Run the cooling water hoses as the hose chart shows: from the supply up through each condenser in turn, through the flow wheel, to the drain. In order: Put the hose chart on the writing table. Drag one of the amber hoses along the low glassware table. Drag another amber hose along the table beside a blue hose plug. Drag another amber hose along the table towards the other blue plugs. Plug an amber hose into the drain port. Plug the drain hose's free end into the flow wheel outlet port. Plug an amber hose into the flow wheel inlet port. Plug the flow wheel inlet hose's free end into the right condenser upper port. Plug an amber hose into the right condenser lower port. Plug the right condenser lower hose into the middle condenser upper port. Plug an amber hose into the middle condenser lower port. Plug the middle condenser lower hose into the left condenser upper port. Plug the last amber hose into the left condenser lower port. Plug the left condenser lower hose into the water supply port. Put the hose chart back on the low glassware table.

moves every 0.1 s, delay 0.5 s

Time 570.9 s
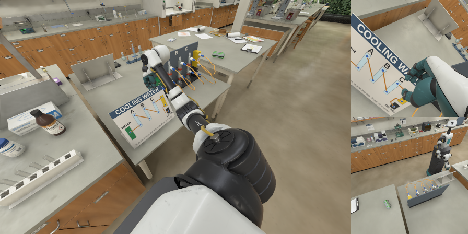C550 R467609401511599494416512553019t515531623i521564625m504567625r487568622l472570610e521597335 E449549

hold
hold
hold
hold
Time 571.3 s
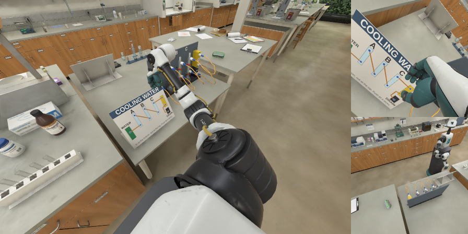C550 R471608400511599493416513552026t514526624i521567626m504568626r487568622l472570610e525597335 E449549

hold
hold
hold
hold
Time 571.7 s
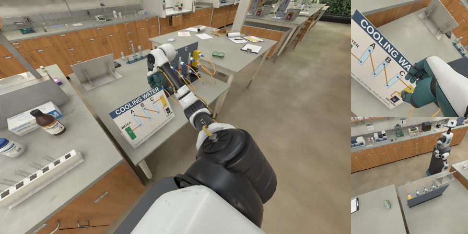C550 R471608400511599493416513552026t514526624i521567625m504568626r487568622l472570610e525597335 E449549

hold
hold
hold
hold
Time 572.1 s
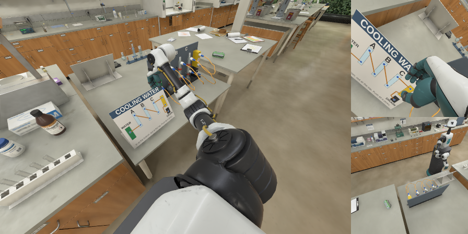C550 R471608400511599493416513552026t514526624i521567625m504568626r487568622l472570610e525597335 E449549

done
